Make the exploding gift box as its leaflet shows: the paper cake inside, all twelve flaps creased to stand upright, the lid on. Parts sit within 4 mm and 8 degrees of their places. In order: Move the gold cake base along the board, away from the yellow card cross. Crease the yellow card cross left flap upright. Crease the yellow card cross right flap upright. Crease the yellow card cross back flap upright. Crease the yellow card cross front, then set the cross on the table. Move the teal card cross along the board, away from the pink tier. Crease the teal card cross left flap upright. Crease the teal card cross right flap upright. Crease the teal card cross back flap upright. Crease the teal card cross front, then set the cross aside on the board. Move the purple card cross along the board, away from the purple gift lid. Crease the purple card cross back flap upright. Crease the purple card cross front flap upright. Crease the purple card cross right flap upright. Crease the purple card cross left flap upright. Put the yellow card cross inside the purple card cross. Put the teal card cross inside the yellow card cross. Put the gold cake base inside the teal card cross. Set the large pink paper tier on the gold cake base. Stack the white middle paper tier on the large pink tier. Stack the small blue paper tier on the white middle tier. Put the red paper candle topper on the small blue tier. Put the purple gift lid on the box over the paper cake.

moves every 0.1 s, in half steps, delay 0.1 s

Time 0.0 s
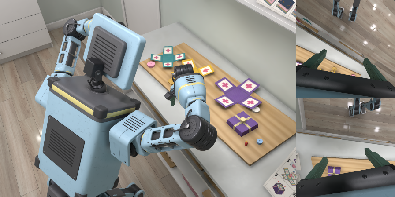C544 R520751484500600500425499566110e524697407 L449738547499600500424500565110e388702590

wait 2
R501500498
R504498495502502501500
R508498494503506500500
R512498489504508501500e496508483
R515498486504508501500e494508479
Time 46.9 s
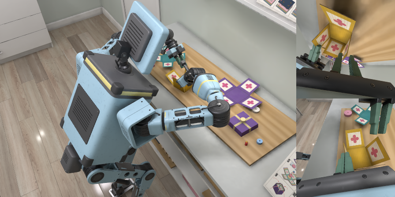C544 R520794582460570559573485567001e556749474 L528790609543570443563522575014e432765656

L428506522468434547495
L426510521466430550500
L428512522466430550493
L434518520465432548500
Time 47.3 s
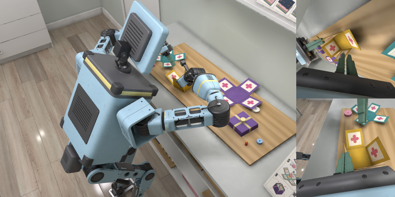C544 R520794582460570559573485567001e556749474 L512791614545573449508554584000e416761660

L444524516467436544500e446488502
L462538511473444540500e467492500
L482544505480456530500
L493532501487476518500
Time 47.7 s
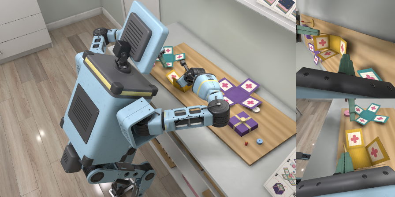C544 R520794582460570559573485567001e556749474 L502798617544576453455564562000e403759661

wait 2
L502500501
L502502501
L502516495
L503530488
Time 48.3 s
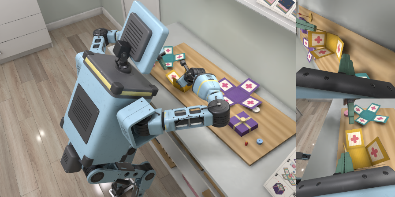C544 R520794582460570559573486567001e556749474 L501800618543577453448564556000e403760661

L505536485
L507534484
L518520475
L531502466
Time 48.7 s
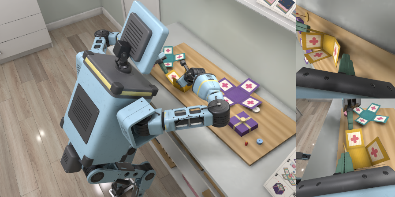C544 R520794582460570559573486567001e556749474 L502807615543577453448564556000e405763661

L539472458
L540450457e554476498
L540454457
L541472457
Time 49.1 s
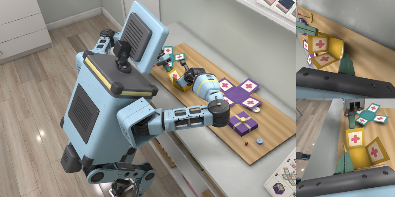C544 R520794582460570559573486567001e556749474 L510803606543577453448564557000e415761660

L542490456
L543506454
L540524457
L535538461
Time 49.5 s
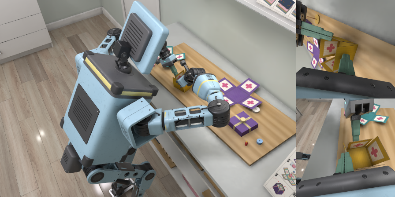C544 R520794582460570559573485567001e556749474 L519800597543577453448564557000e427760658

L526550472
L514554484
L505538494e503510497
hold
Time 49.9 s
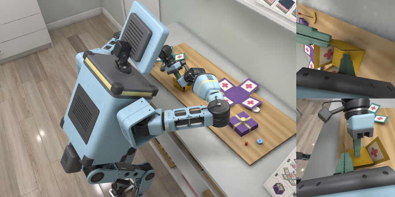C544 R520794582460570559573485567001e556749474 L525809591543577453448564557000e435766655

hold
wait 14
L503498499
L510470493
L518438484
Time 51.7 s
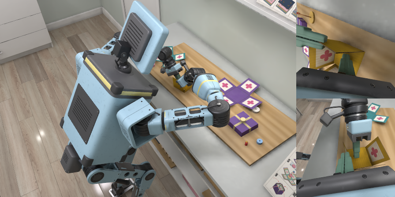C544 R520794582460570559573485567001e556749474 L525811590543577453448564557000e435765655

L523422480
L517424481
L500446500
L483470519
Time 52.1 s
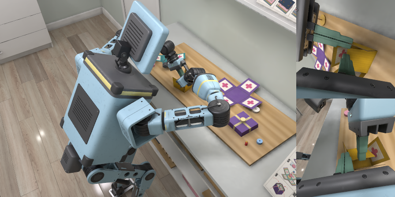C544 R520794582460570559573485567001e556749474 L529796587543577453448564557000e440759653

L473490530
L470500532e459496517
L470504532
L473500530
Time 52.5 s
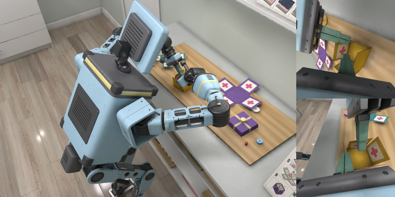C544 R520794582460570559573486567001e556749474 L524793592543577453448564557000e434757656

L483500519
hold
L500502500
hold
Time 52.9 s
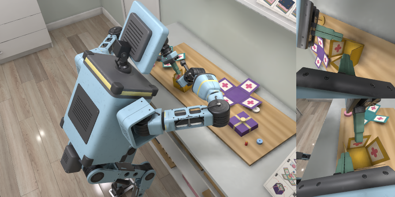C544 R520794582460570559573485567001e556749474 L520793596543577453448564557000e429758658

hold
hold
L501480498
L503462499500498500500
L494464513498494499500
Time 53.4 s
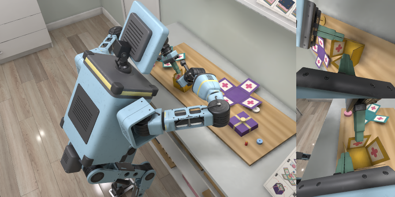C544 R520794582460570559573486567001e556749474 L520790596543577453448564557000e429757657

R500498500 L480482530498488499510
R500478500 L461498557499482497507
R501458492 L446512579499476497503e402500517
R501464463 L440518589499472497500e389500513
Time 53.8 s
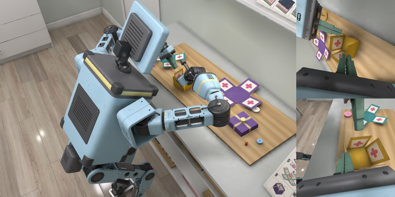C544 R520791582460570559573485567001e556748474 L515787605549576457443565550004e421756659

R504478434 L440520589499472497504e392502506
R507492407 L440520589499472497500e393506498
R510496397 L441516592499472497503e397502490
R508500391 L438518593499472497500
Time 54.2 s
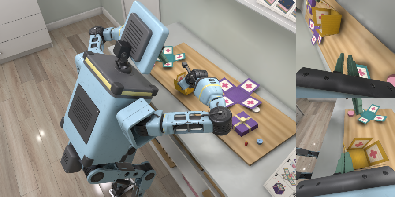C544 R521787566460570559573485567001e555747461 L501791624559574468435567536015e398756661

R508502391 L439520591499472497504
R508502391 L440520589499472497500
R509502390498500499500 L437518590499470497503
R509502390 L437518590499470497500
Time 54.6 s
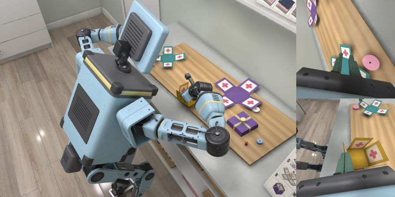C544 R523787543460570559573485567001e549749436 L488795644566573481431569521022e377756656

R509502390 L439518591499472497500
R508502391 L445518583499476497500
R510500392 L454514567498480499500
R510500392 L472508538498488499500
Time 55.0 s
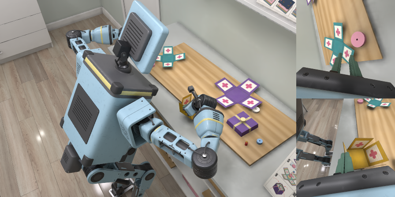C544 R525787519460570559573485567001e533752413 L475799662570571494429570507022e363753650

R510502392e405512428 L492502512500496500503
R510504397e408518442 L499502502e500504500
R508510409e421516455 Le499502502
R508530440e447506471
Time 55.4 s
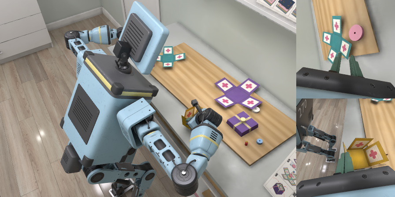C544 R526787496460570559573485567001e513755398 L473799665570571496429570504025e361753648

R504552471e475502487
R503552493e494500495
R501540498e499500497
R501520498e503502499
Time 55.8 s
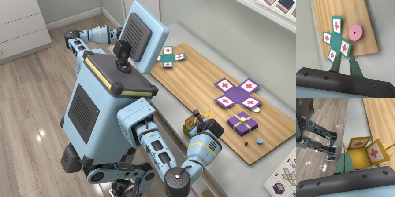C544 R527797490460570559573486567001e505756394 L473799665570571496429570504025e361753648

hold
hold
R500502500500502500525
hold
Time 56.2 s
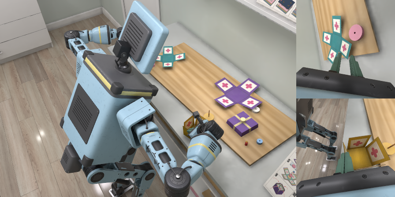C544 R527798490460570559573486567001e505756394 L473799665570571496429570504025e361753648

hold
R502500501
R503496499
R503480493
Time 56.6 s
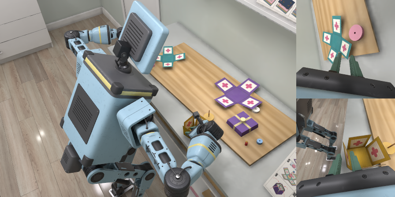C544 R527798490460570559573486566026e505756394 L473799665570571496429570504025e361753648

R505462489501498498500
R511452505503490493500
R518452528508480488494
R525462560510472483500
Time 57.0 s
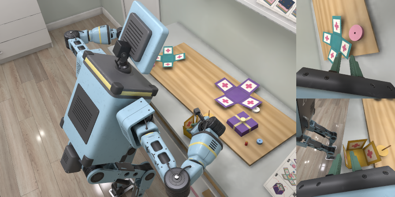C544 R529790490460570559569482570026e505756394 L473799665570571496429570504025e361753648

R533474583514468478492
R536486595518466475500
R538492599518464475497
R538498599515466476500
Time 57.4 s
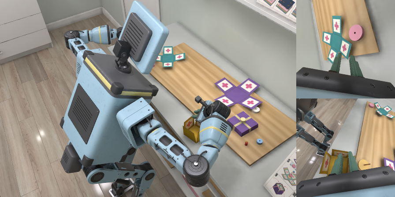C544 R536785508457571556546464581014e525753406 L473799665570571496429570504025e361753648

R538500599515468476497e581482587
R537500598516468479500
R539498597516470479500
R538500599515470476500
